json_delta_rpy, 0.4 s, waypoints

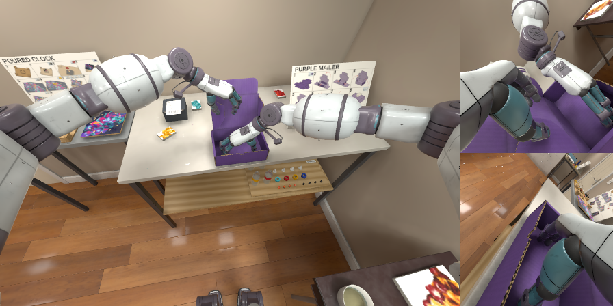R 637 -83 870, 18 3 -98, -8 100 2, 119, tips 22 -13 151, 30 128 154, 6 131 155. L 725 -33 1038, 16 -23 -96, 17 97 -20, 50, tips 23 -17 155, 30 -87 155, 6 -87 155. Base. Head -4 53. Camera 136 -5 1512, 60 -4 -80, -7 -100 0

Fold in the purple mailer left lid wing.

{"right": {"position": {"x": -0.6, "y": -0.6, "z": -8.8}, "rotation": {"roll": -0.9, "pitch": 0.4, "yaw": 0.0}, "grip": 0.89, "thumb": {"thumb_x": 2.3, "thumb_y": 4.0, "thumb_z": 1.3}, "index": {"index_x": -0.2, "index_y": -10.7, "index_z": 2.7}, "middle": {"middle_x": 0.1, "middle_y": 2.5, "middle_z": 0.0}}, "left": {"position": {"x": -4.3, "y": 0.9, "z": -0.5}, "rotation": {"roll": 0.9, "pitch": 1.0, "yaw": -1.2}, "grip": 0.37, "thumb": {"thumb_x": -3.7, "thumb_y": -6.9, "thumb_z": -1.2}, "index": {"index_x": 0.0, "index_y": 0.4, "index_z": 0.0}, "middle": {"middle_x": 0.0, "middle_y": -0.3, "middle_z": -0.8}}, "base": {"forward": 0.1, "left": 0.1, "turn_left": 0.0}}
